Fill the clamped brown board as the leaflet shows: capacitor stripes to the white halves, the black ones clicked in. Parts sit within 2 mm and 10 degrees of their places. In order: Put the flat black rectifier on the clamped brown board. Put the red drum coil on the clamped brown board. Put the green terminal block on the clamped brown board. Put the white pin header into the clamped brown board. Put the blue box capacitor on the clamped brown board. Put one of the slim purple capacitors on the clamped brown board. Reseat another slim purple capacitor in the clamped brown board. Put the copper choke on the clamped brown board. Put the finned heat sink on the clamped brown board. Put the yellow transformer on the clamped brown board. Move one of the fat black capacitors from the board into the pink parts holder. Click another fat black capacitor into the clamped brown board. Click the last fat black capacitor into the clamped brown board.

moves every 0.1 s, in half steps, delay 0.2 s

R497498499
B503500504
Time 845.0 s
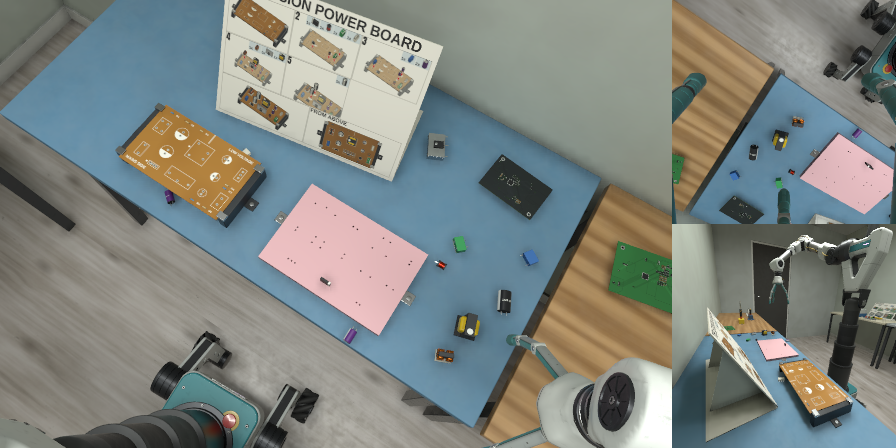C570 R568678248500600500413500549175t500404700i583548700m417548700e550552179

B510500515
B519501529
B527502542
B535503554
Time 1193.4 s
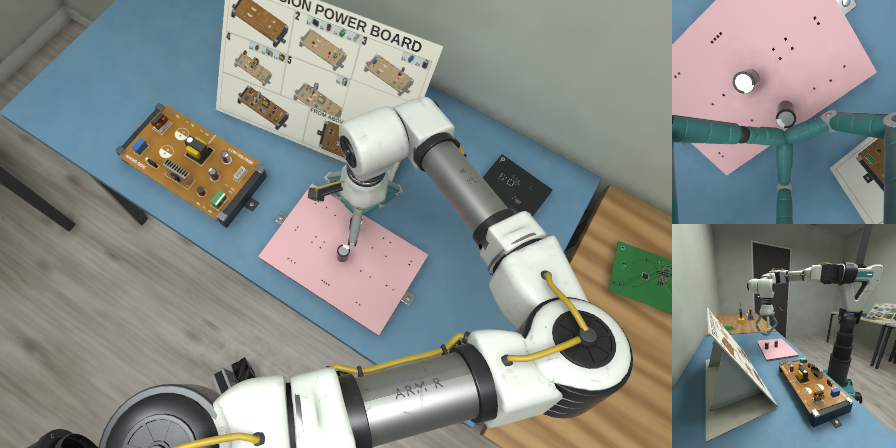C570 R518726336500600500520500598004t500492672i507505672m493505672e561630261

R499498498t500427514i558533515m441534515
Rt500457501m466519501
Rt500483498i517509497m483509497
Rt500496499
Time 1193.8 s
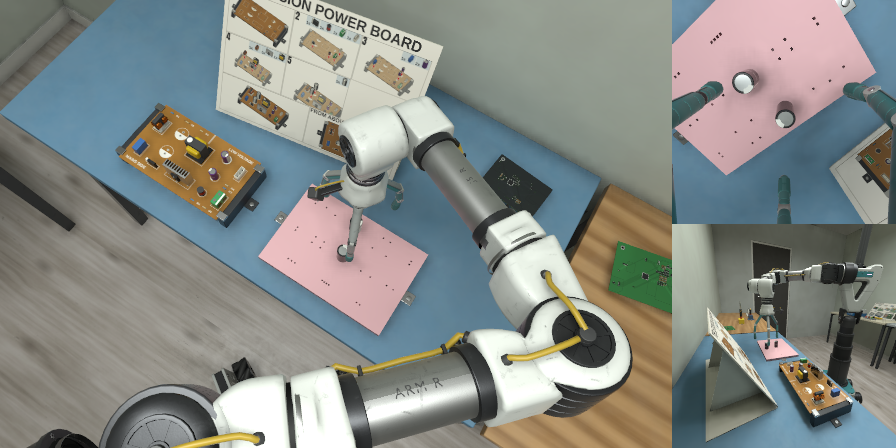C570 R518726336500600500520500598165t500407700i575544701m425544702e561630261

hold
Rt500498498i500500499m500500499
Rt500510503i491495503m509495503
Rm509495503
Rt500511503i491495503m509495503
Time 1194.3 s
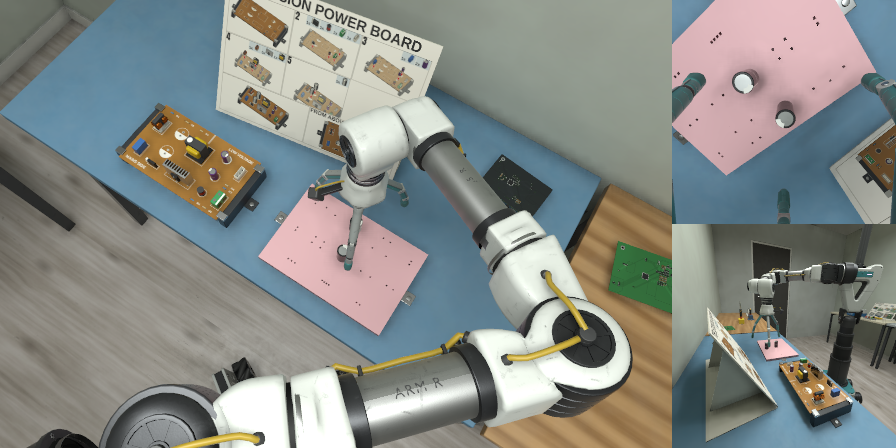C570 R518726336500600500520500598175t500403699i583548700m417548700e561630261

Rt500511503i491495503m509495503
Rt500511502i491495502m509495502
Rt500511502i491495502m509495502
Rt500511502i491495502m509495502
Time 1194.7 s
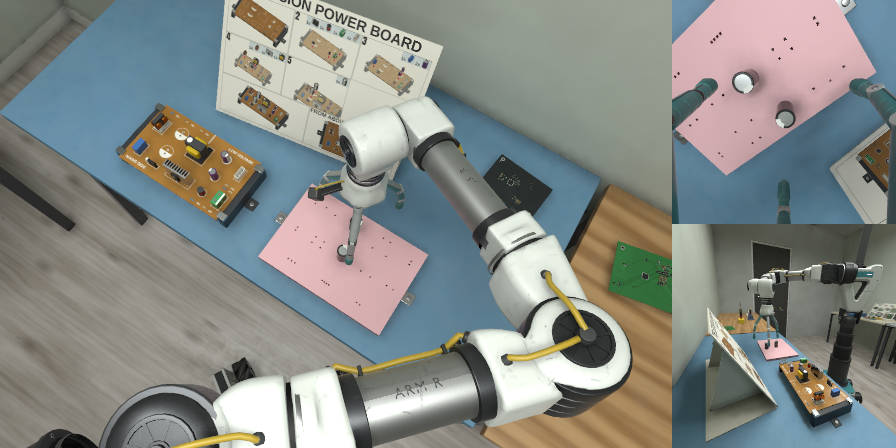C570 R518726336500600500520500598149t500419704i570540704m429541704e561630261

Rt500511502i491495502m509495502
Rt500511501i491495501m509495501
Rt500511501i491495501m509495501
Rt500511501i491495501m509495501
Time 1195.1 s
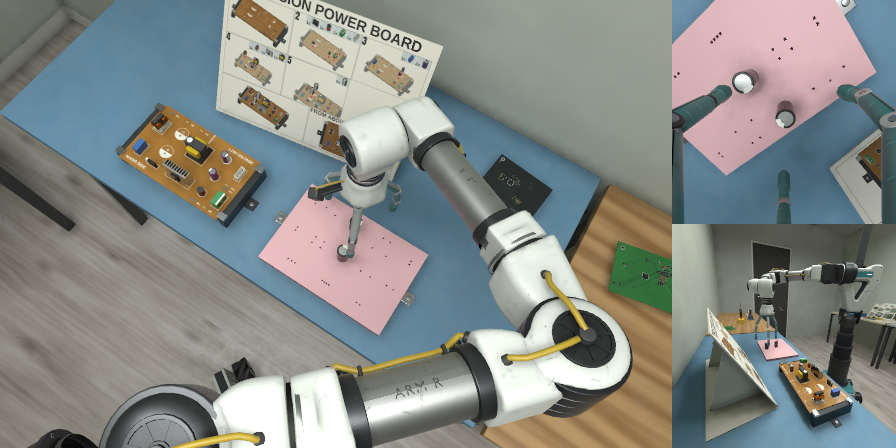C570 R518726336500600500520500598122t500434706i559534706m441534706e561630261

Rt500511501i491495501m509495501
Rt500509500i491494500m509495500
Rt500497498i503502498m497502498
Rt500497499i493496500m507496500
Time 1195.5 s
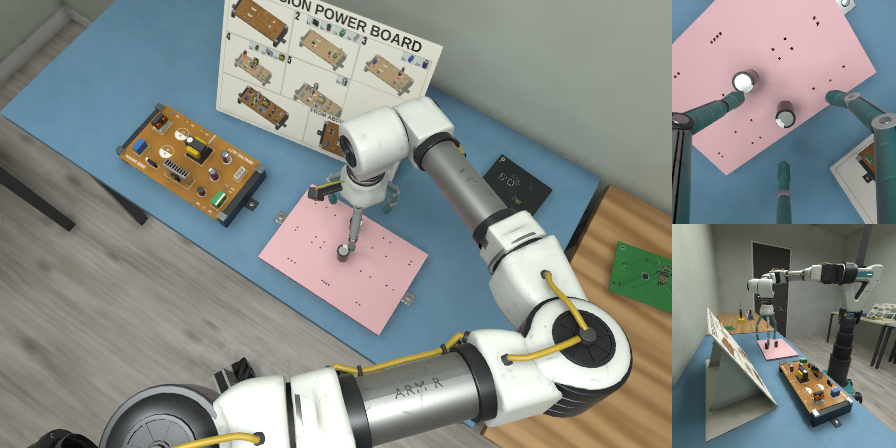C570 R518726336500600500520500598096t500448707i548528707m452528707e561630261

Rt500506500i492496500m508495500
Rt500511500i491495500m509495500
Ri495497499m505497499
Rt500504499i497498499m504498499
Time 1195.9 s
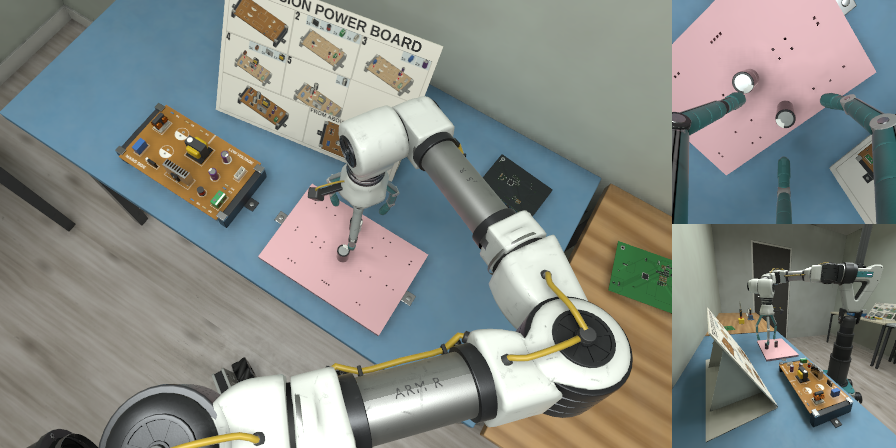C570 R518726336500600500520500598082t500451706i540523707m460523707e561630261

Rt500504499i496498499m504498499
Rt500504499i496498499m504498499
Rt500504499i497498499m503498499
Rt500504499i497498499m503498499
Rt500504499i497498499m503498499
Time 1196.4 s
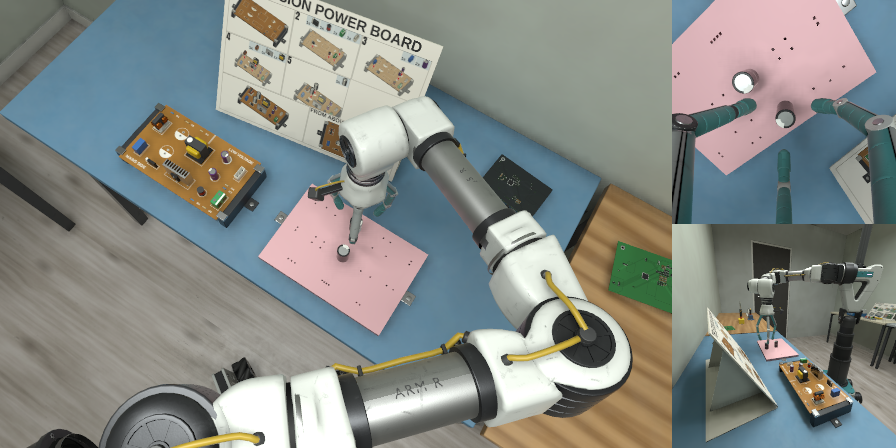C570 R518726336500600500520500598064t500461704i533519705m467519705e561630261

Rt500503499i497498499m503498499
Rt500503499i497498499m503498499
Rt500503499i498499499m503499499
Rt500503499i498499499m503499499
Rt500503499i498499499m502499499
Rt500503499i498499499m502498499
Rt500503498i498499498m502498498
Ri498499498
Rt500503498i498499498m502499498
Ri497498499m503499499
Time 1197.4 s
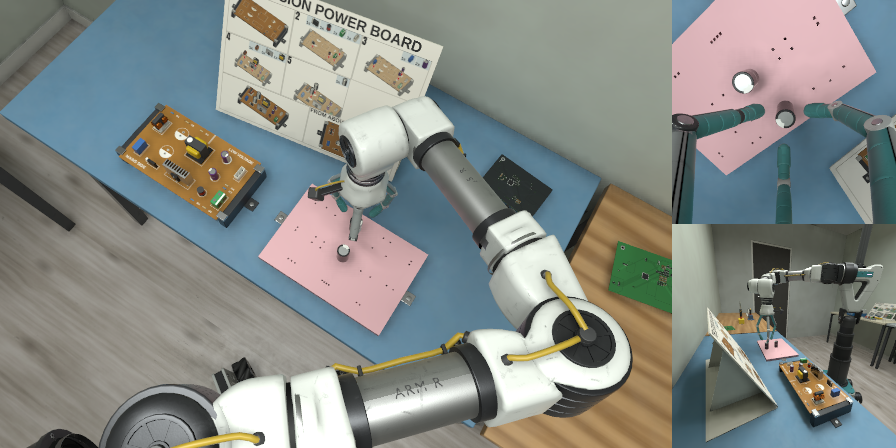C570 R518726336500600500520500598044t500472700i525514700m475514700e561630261

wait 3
R499516498t500502500i498499500m502499500e501508502
R499534498t500503500i495497499m505497499
R499540498t500508498i490494497m510494497
R497532499t500501500i500500499m500499500
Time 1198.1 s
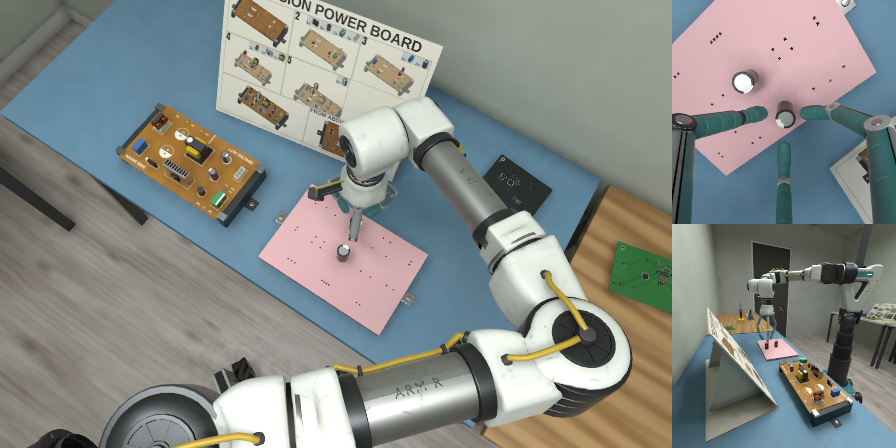C570 R518728336500600500520500598039t500474699i522513700m478513700e561631261

R497518499503500501500i503502501m497502501
hold
hold
hold
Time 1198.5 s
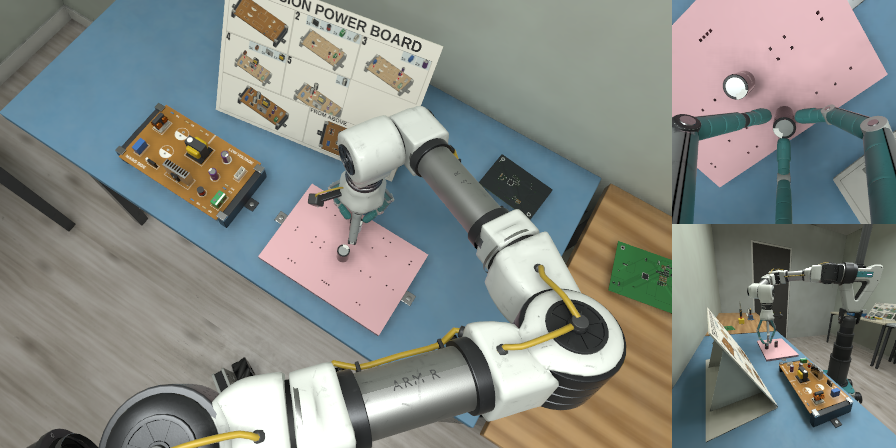C570 R518733336500600500520500598034t500476699i520512699m480512700e561631263

Rt500503500i497498500m503498500
Rt500505500i495497500m505497500
hold
Rt500505500i495497500m505497500
Rt500505500i495497500m505497500
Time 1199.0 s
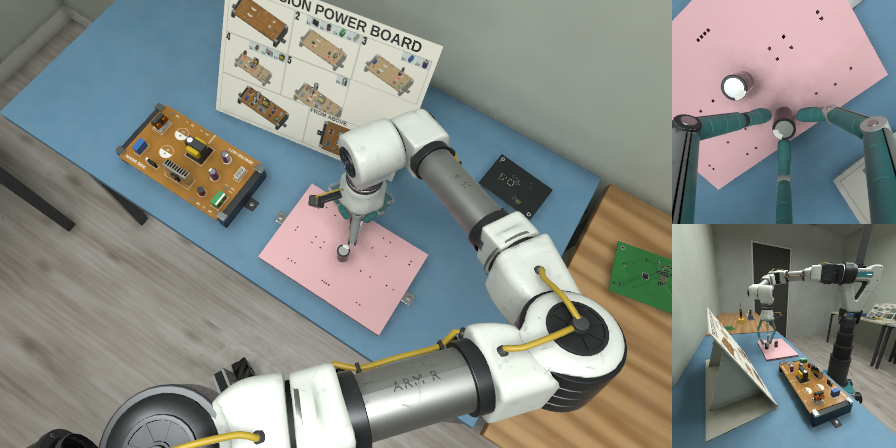C570 R518733336500600501520499598027t500480699i517510700m483510700e561631262

Rt500505500i495497500m501499500
Rt500502499i496497498m505497498
Rt500507497i489494495m512493495
Rt500511496i485491493m517490493
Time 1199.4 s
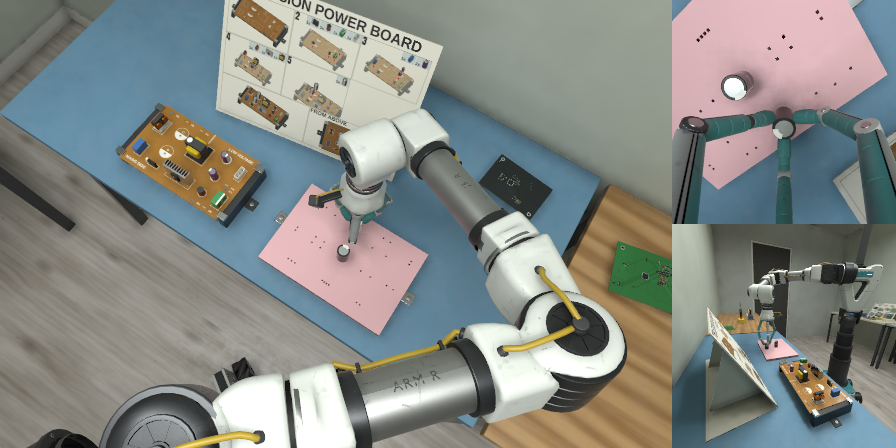C570 R518733336500600501520499598022t500483700i514509700m484509700e561631262

Rt500510497i488494495m513492495
Rt500509497
hold
Ri488493496m513492495
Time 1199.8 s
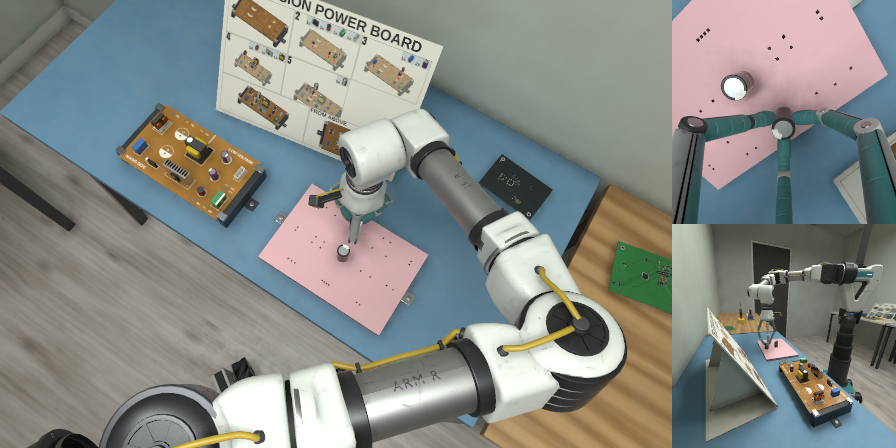C570 R518733336500600501520499598020t500484699i514508699m486509699e561631262

hold
Rt500510497i487493496m514492495
Ri487493495m514491495
Ri486492495m515491495
R499490498m515490494
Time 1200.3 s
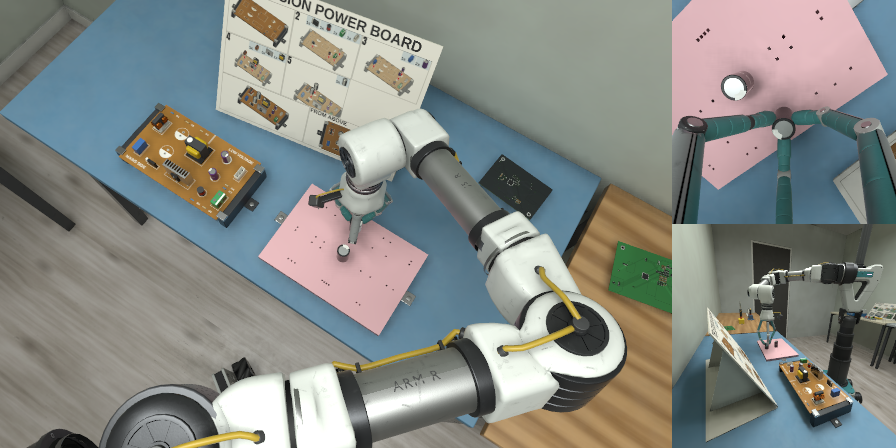C570 R518733336500600501520499598020t500484699i514508699m486509699e561631262

R499480498t500511496i485492494
R498462496m516490494
R498452496
R498460496i485491494e502504490
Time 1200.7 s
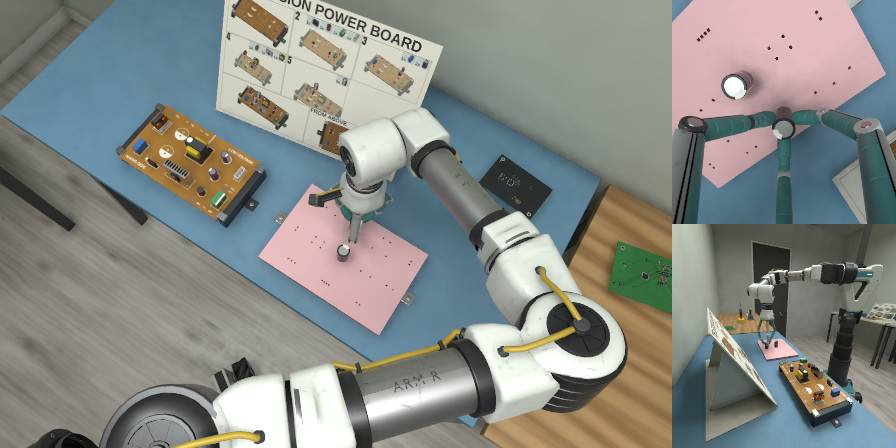C570 R518732336500600501520499598020t500484699i514508699m486509699e561630262

Ri484491494m517489493
R499492498t500512497
Rt500512496i483491494
R499496498m518489492
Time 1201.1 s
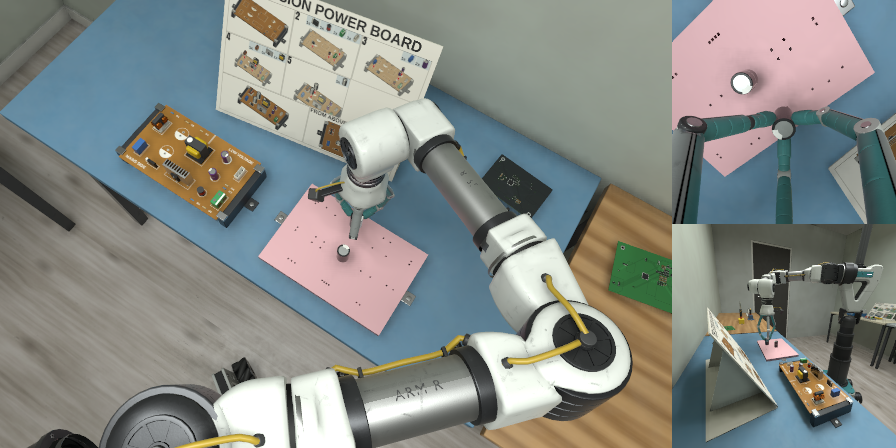C570 R518726336500600501520499598020t500484698i514508699m486509699e561631260

R494492501500504500500
R467466518500518500500
R431442537499536498500
R396440556499552498500
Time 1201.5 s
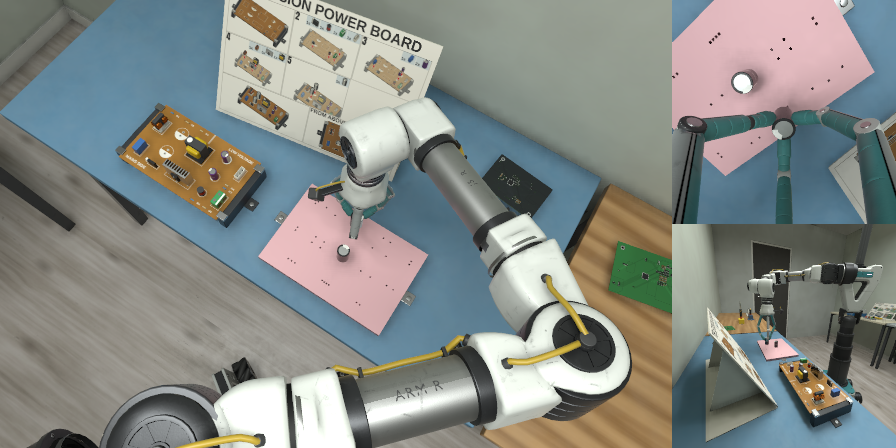C570 R518725336500600501521500598019t500484698i513508699m486508699e561631261

R376458566497562499500
R368476572498568501500
R367484575500570500500
R365486574500570500500
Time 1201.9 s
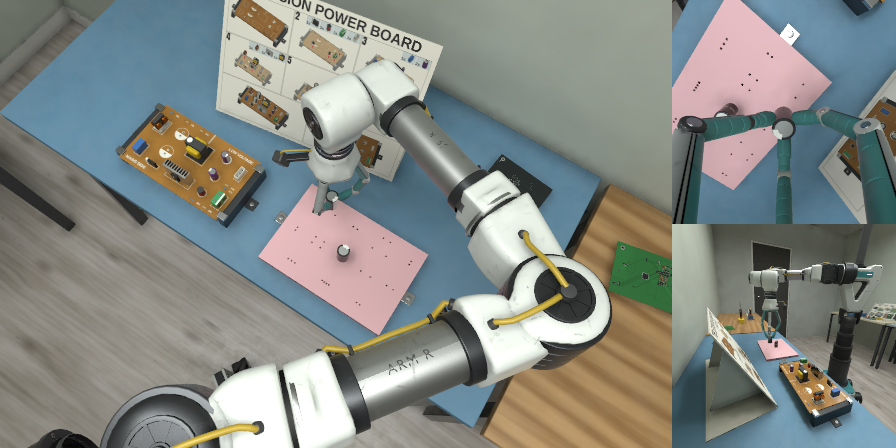C570 R501717346500600500550500587019t500484698i513508699m486508699e555629281

R365486571500570500500
R365486571501570502500e412482617
R365484571501570502500e404484606
R367482575503570501500e397482600
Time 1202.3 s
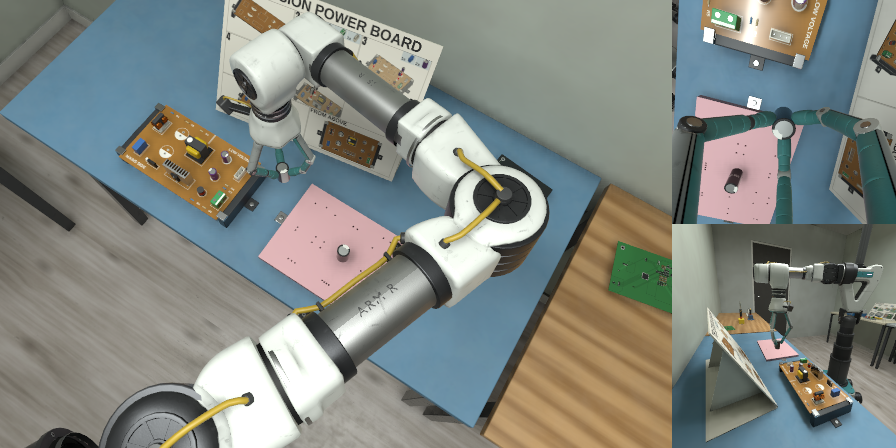C570 R477715359500600498581501558019t500484698i513508699m486508699e540627304

R368486572500570500500e391488592
R368486572503570501500
R367486570503570501500
R369488569503570501500
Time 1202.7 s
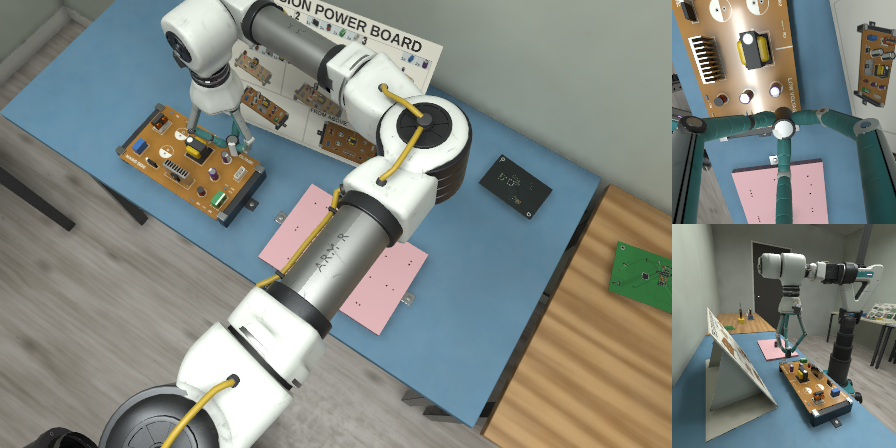C570 R454713373500600498598501519019t500484698i513508699m486508699e520624322

R378496565501564502500
R416520542501544502500
R459544520
R490560503
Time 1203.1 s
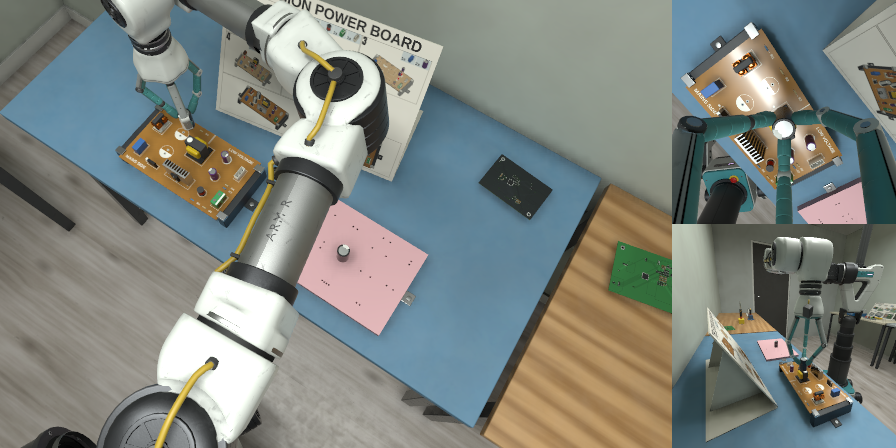C570 R431712385499600498598501479019t500484698i514508699m486508699e500624332

R501560497i483491493m517489493
R500542496
hold
hold
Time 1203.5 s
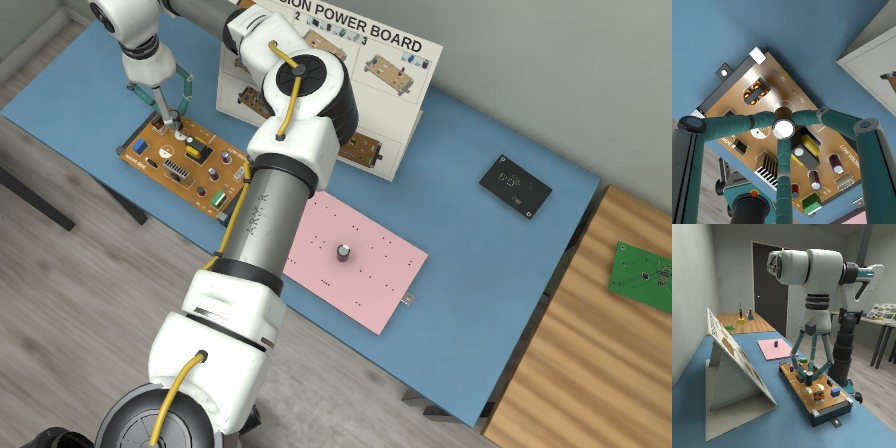C570 R429722387498600499596501473019t500484698i513508699m486508699e497629333

R501498497
hold
hold
R499498494502500499500
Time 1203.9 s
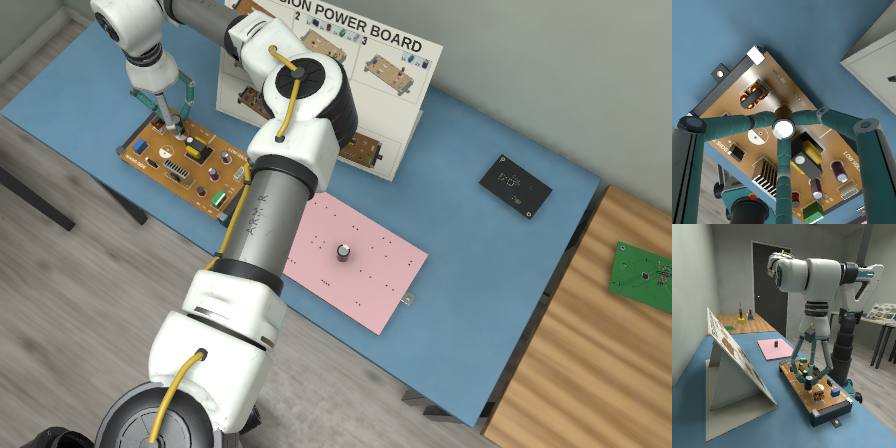C570 R429724387498600499596502474019t500484698i513508699m486508699e498629333

R498502492501500497500e493498503
R498504492e491500504
R498506496e494498501
R501508497e495506503
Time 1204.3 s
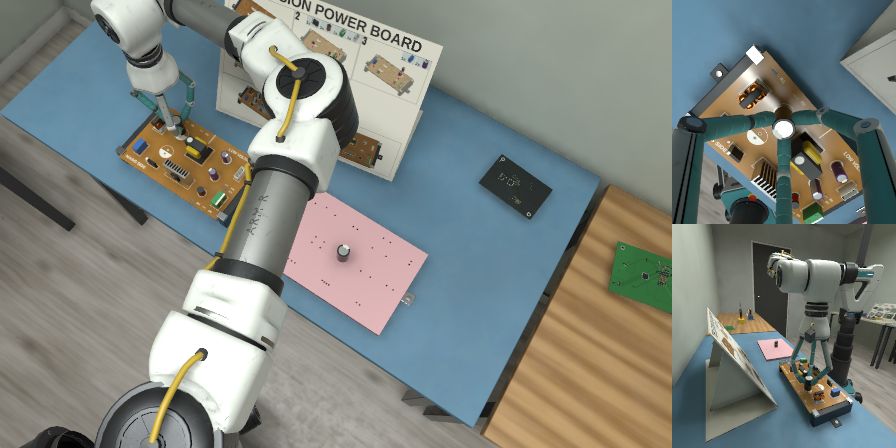C570 R429725386499600499596501474019t500484698i513508699m486508699e497628333

R501508497
R500508496
hold
R501504497
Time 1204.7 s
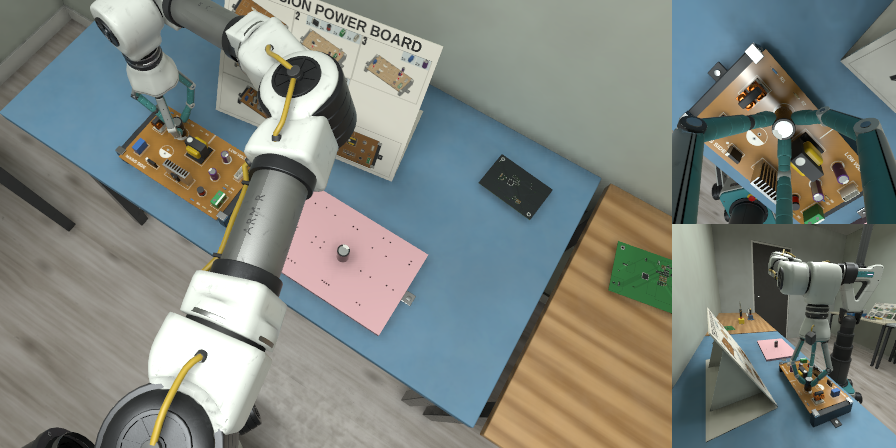C570 R429726386499600499596501474019t500484698i514507699m486509699e497629333

Ri482492493m516488493
hold
hold
R501508497
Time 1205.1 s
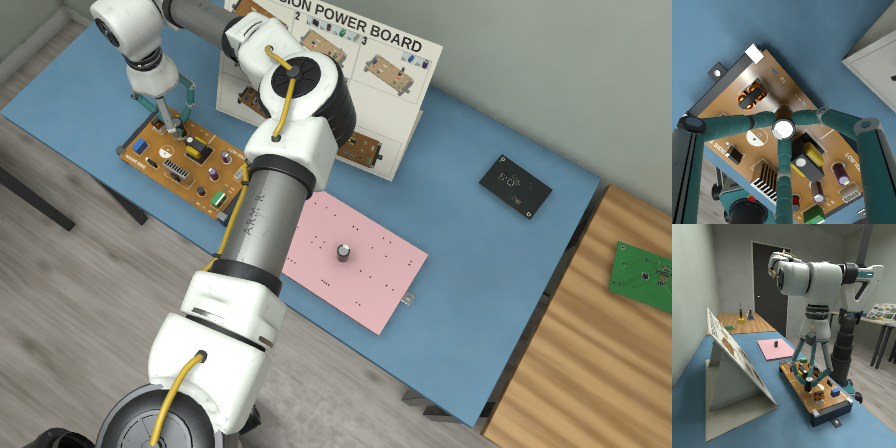C570 R428726386499600499596501474019t500484698i513507699m486509699e497629333

R501514497
R501518497
R503520496
R503518496
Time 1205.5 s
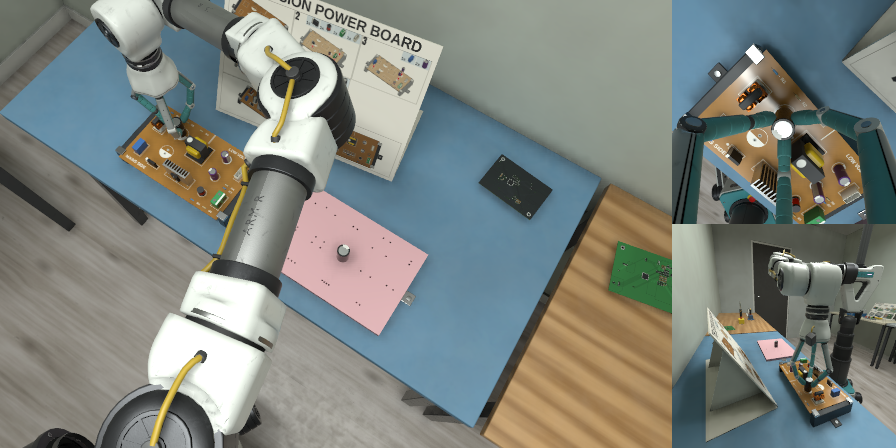C570 R428726386499600500596501474019t500484698i513507698m486508698e496629333

hold
hold
hold
R501500497t500512497i482493494m516487494
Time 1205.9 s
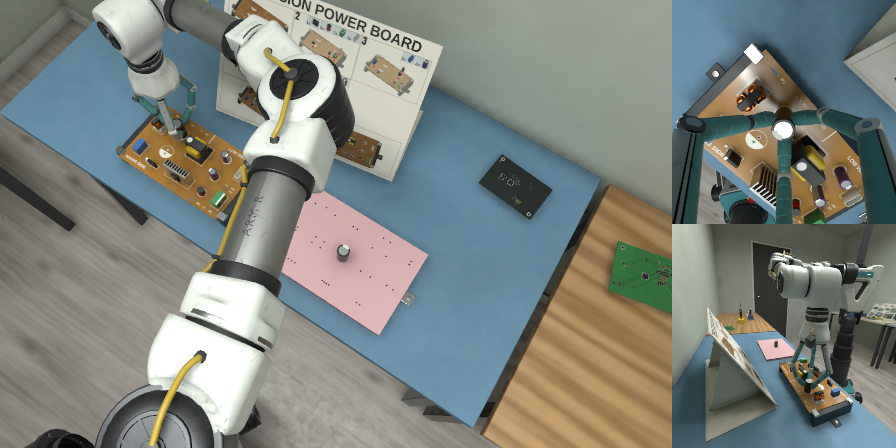C570 R428727386499600500596501474019t500484698i513507698m486509698e496629333

R501492497
R501490497
hold
hold
hold
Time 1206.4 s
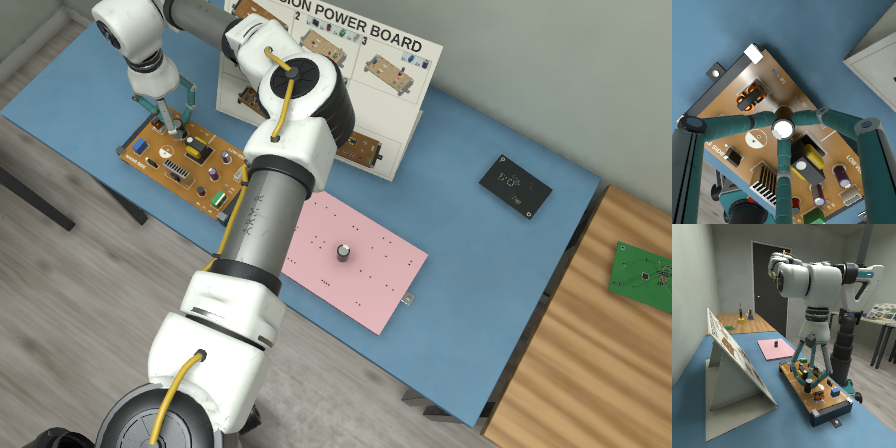C570 R429727386499600499597501474019t500484699i513507699m486508699e497629333

R500496496t500507498i491497497m508493497
R500498496t500500499i499500500m501500500
Rt500499500i501500500m499500500
Rt500498500i501501500m499501500
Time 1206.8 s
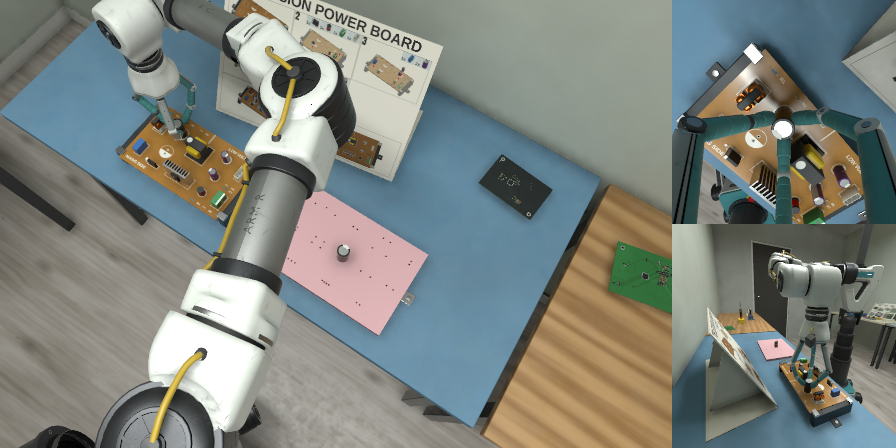C570 R429727386499600499597501474020t500483699i514508699m485508699e497629333

Rt500498500i501501499m498501499
Rt500497500i502502500m498501500
Rt500496500i505503500m496502500
R499498498t500496501
Rm497502500
R498484496i502501500
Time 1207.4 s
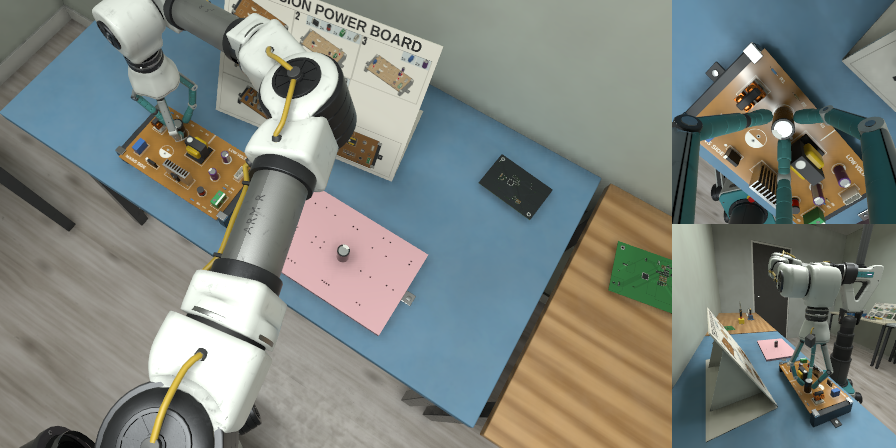C570 R429727386499600499596501474031t500478699i518510699m481511699e497629333

R498456496
R518444482502508499500
R554454454502524499500
R588474429500538500500
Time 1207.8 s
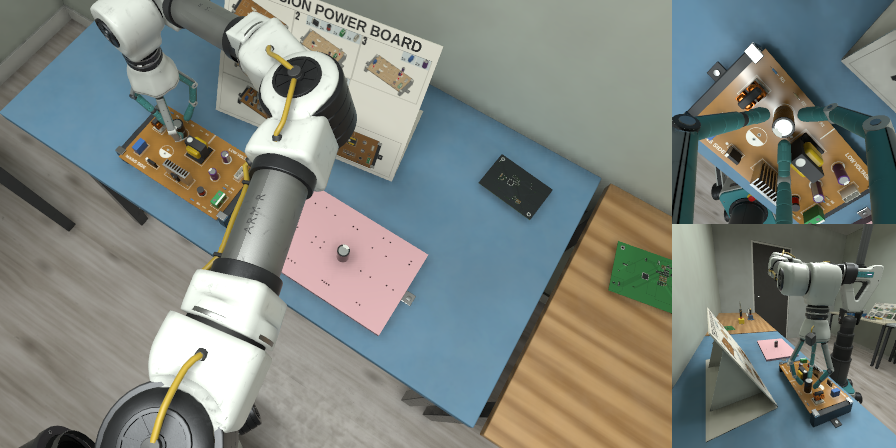C570 R429723386499600499596501473036t500476700i521512699m479512699e499627332

R606488416500546500500
R609494412500550500500
R606498411499550498500e608496429
R606498411497550499500
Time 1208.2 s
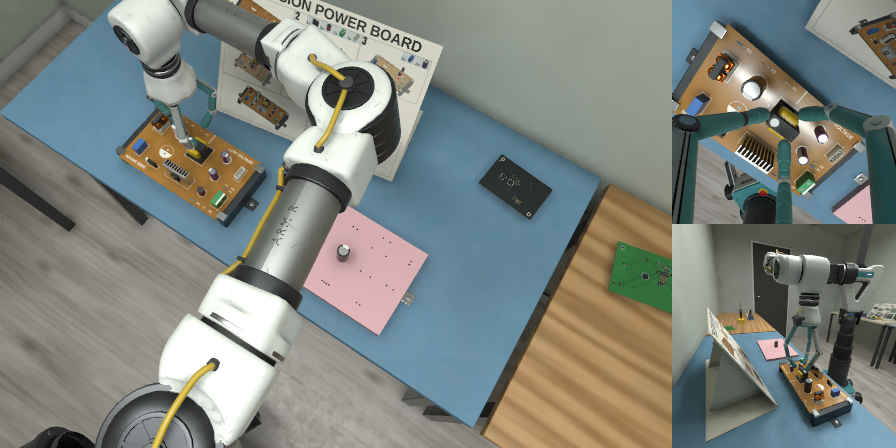C570 R444719375499600501588501453036t500476700i521512699m479512699e518626323

R606498411497548499500
R608498411497548499500
R607496413499548498500
R607496413499548498500
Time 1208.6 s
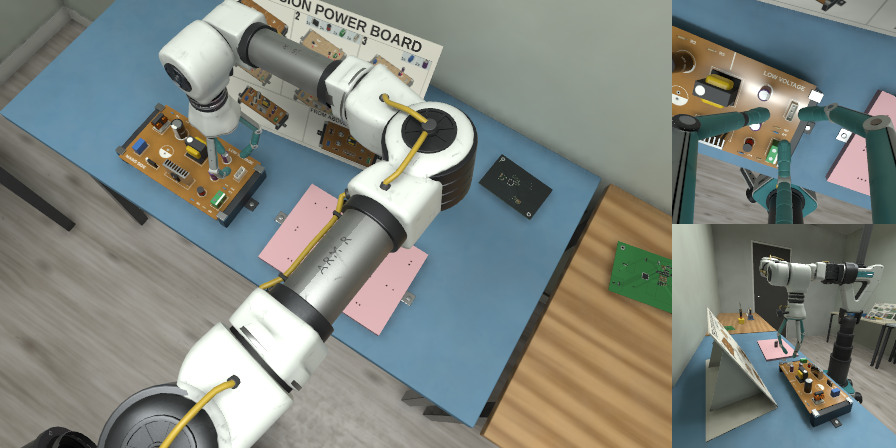C570 R463719360500600501570501429036t500476700i521512699m479512699e537626308

R607498413499548498500
R606498411498548501500
R606498411498550501500e565516362
R606498411497550499500e559516359
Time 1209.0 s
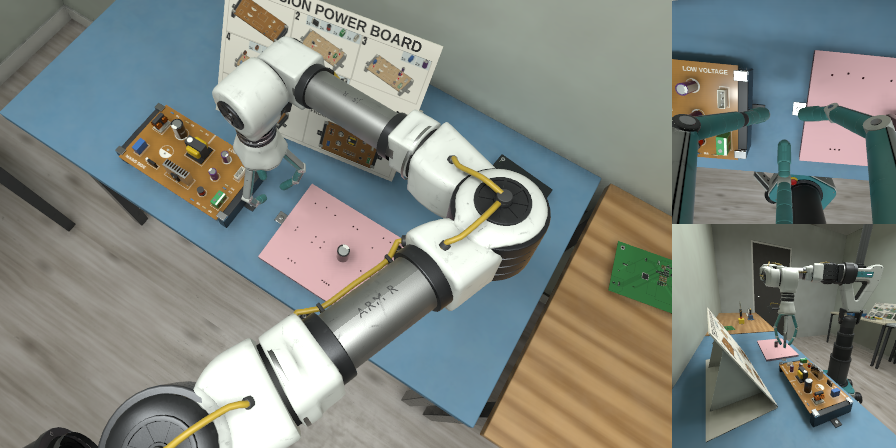C570 R482719345500600501546501411036t500476700i521512699m479512699e552629287

R607502413499548498500e547516358
R601514419499546498500e535512366
R591534426499540498500e524508382
R566538444499530498500
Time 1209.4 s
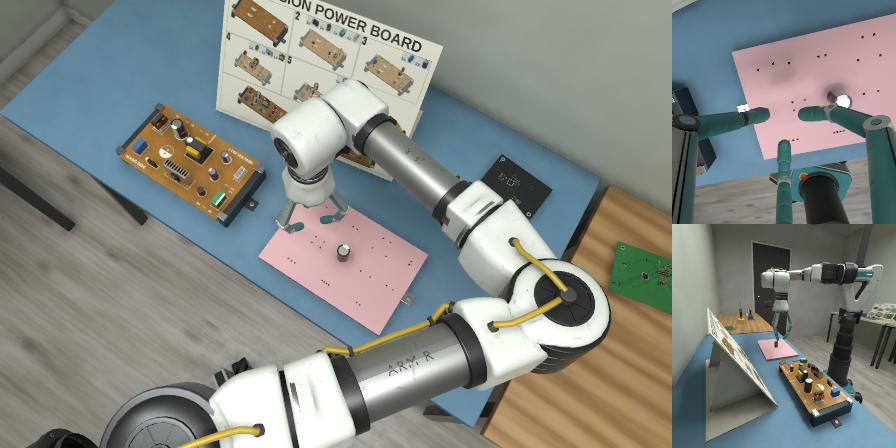C570 R501719330500600501518501402036t500476700i521512699m479512699e561631262

R535526468500518500500
R514510487
hold
hold
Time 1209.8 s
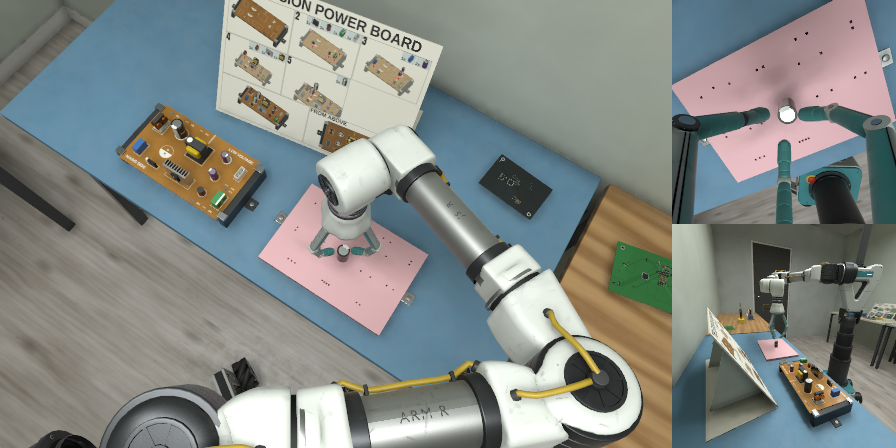C570 R512725321500600501501501400036t500476700i521512699m479512699e563632250

hold
R498520501499498498500
R496540502
R498546501
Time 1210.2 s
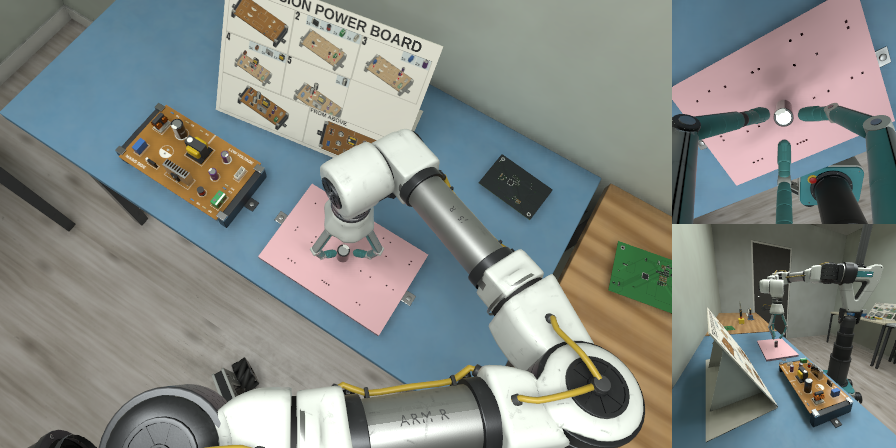C570 R512726321500600501500501400036t500476700i521512699m479512699e563632251

R498536501e500508513
R499520498
hold
hold
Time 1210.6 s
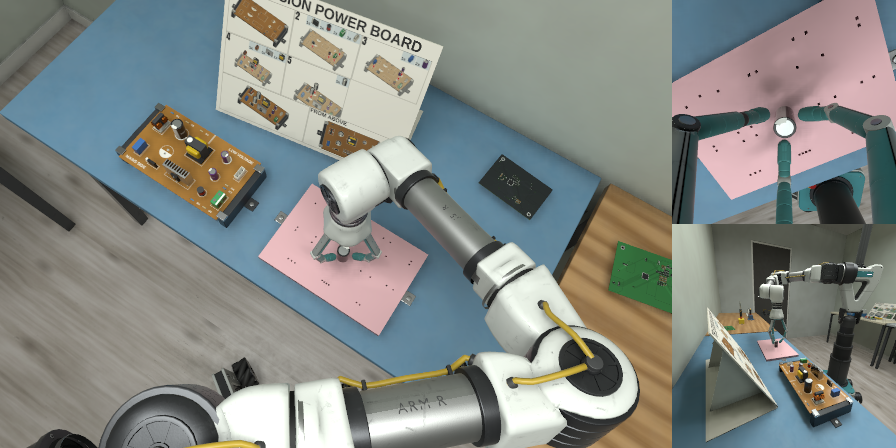C570 R512733322501600500501500400036t500476700i521512699m479512699e562632254

hold
Rt500503500i499499501m502498500
Rt500505500i497498501m504497500
Rt500505500i496498500
Rt500505500i495498500m504498500
Rt500505500i495497500m504498500
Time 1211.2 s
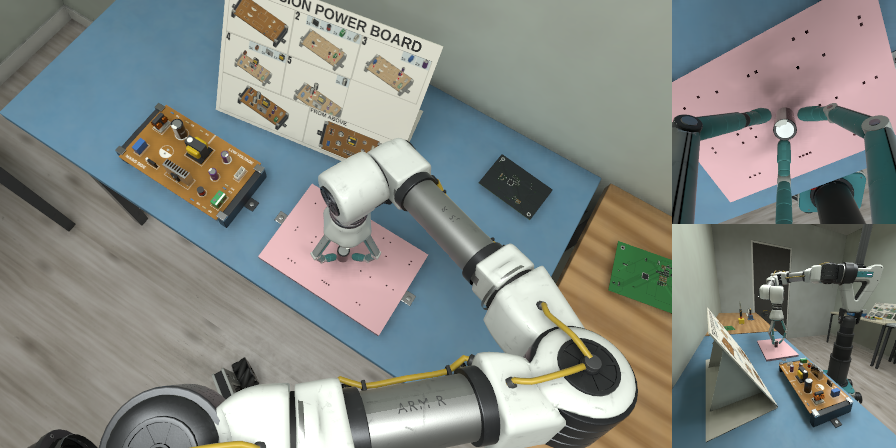C570 R512733322501600500501500400030t500480700i519511700m482510699e562632254

Rt500505500i496498500m504498500
Rt500501500i499500500m500501500
Rt500505498i493496497m507496498
Rt500510496i486492495m513492495
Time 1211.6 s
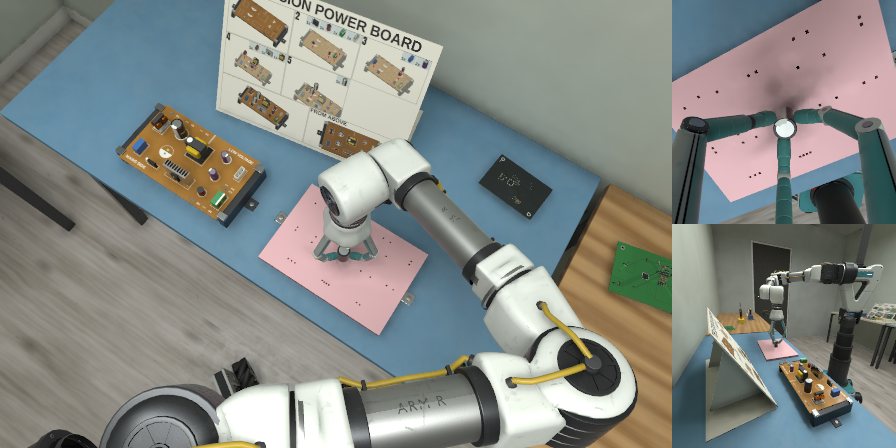C570 R512733322501600500501500400022t500484700i516509700m484509700e562632254

Rt500514495i482489493m519489493
hold
Rm518490493
hold
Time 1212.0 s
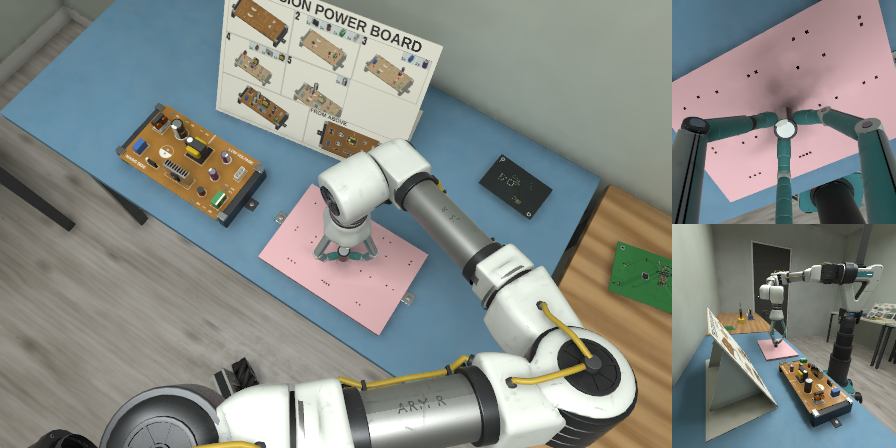C570 R512733322501600500501500400019t500486699i515509699m485509699e562632254

Ri482490493
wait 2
R497490499
R497480499
R499462498
R499452498
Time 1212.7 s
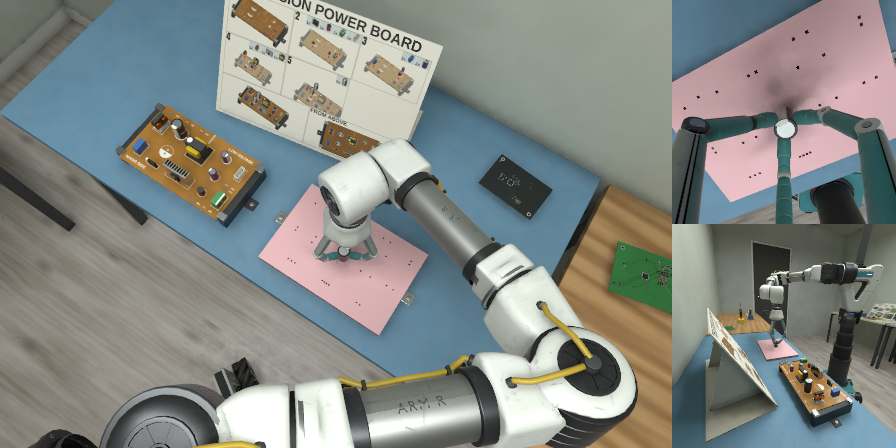C570 R512733322501600500501500400019t500486699i515509699m485509699e562632253

R499460498
R499478498498500501500
R499492498
hold
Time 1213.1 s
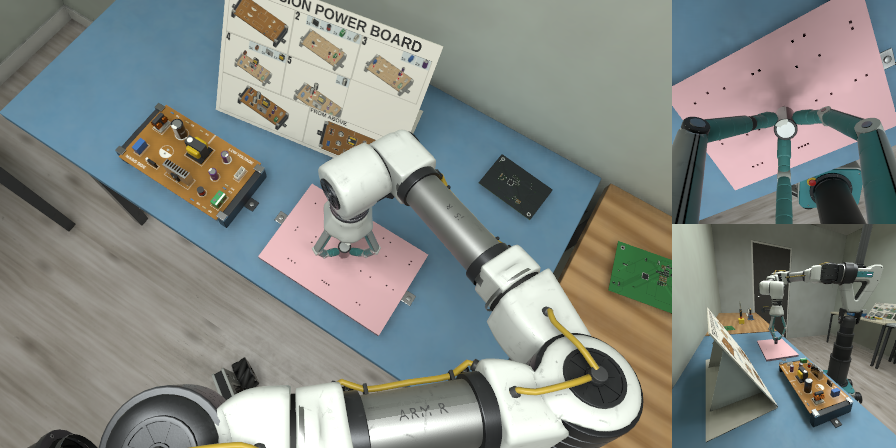C570 R512726322501600500501500400019t500486699i515509699m485509699e563631252

hold
R473458513500476500500e496502524
R447424528500450500500e495502549
R416422547500422500500e486498587
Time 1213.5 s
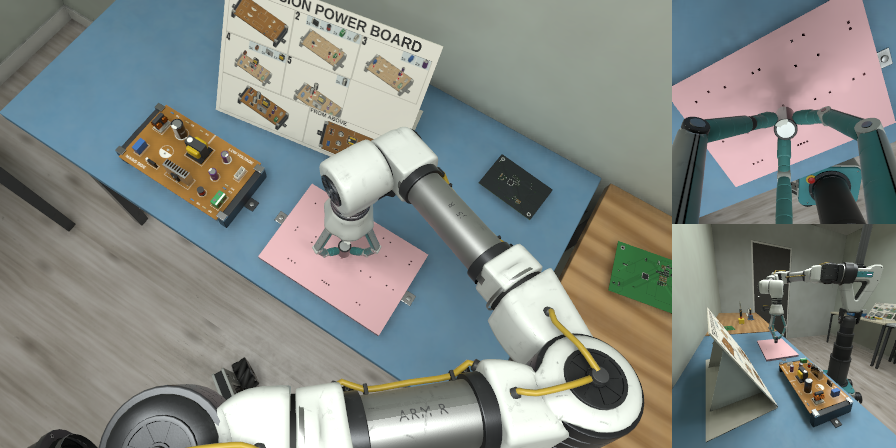C570 R512726322500600499501499400019t500486699i515509699m485509699e563631253

R401446556499404498500
R392472561499394498500
R388488562500392500500
R390496562498392501500
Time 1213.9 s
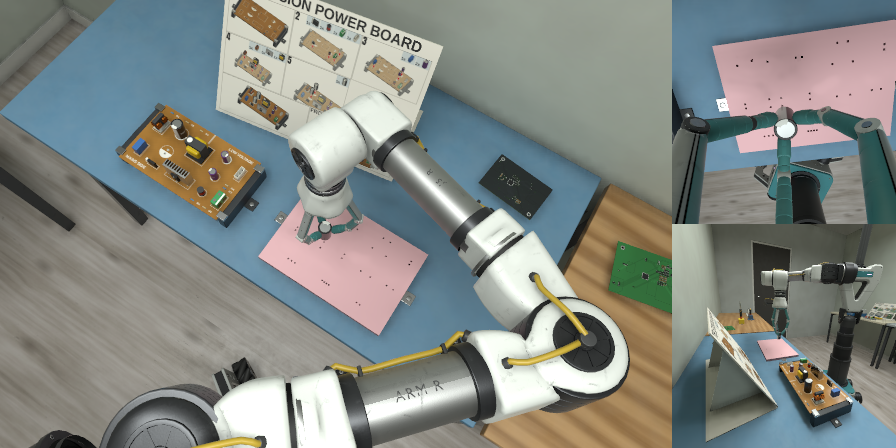C570 R498714330501600499547499412019t500486699i515509699m485509699e559630271

R389498560498392501500
R388498562500392500500t500511496i482491493
R388496562501392502500
R389496560501392502500
